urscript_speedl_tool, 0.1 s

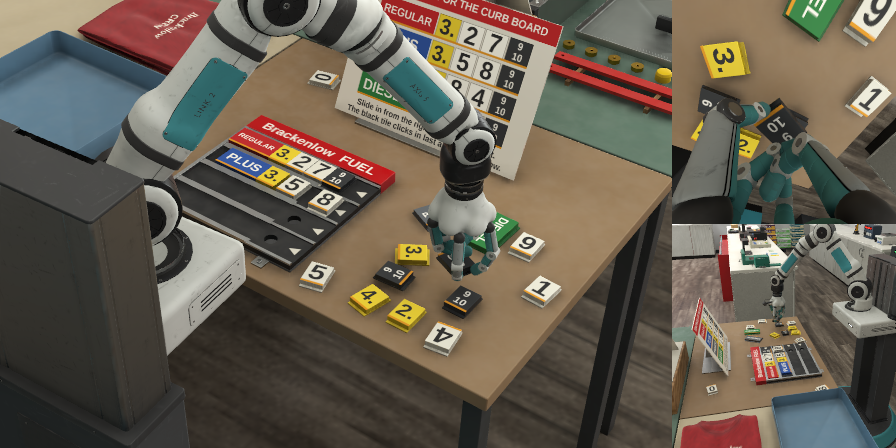R 201 1203 1383, 2 100 2, 45 1 -89, 49, tips 0 -40 149, -20 7 93, 17 24 148, -16 23 147, 13 4 121. Base. Camera 1280, 0 63 78, 100 0 0

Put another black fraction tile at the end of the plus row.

speedl(in_tool([-0.016, -0.188, -0.006, 0.01, 0.07, -1.37]), a=5)
rq_move(201)
set_thumb([0.000, 0.000, 0.000])
set_index([0.000, 0.000, 0.000])
set_middle([0.000, 0.000, 0.000])
set_ring([0.000, 0.000, 0.000])
set_little([0.000, 0.000, 0.000])
set_base([0.000, 0.000, 0.00])
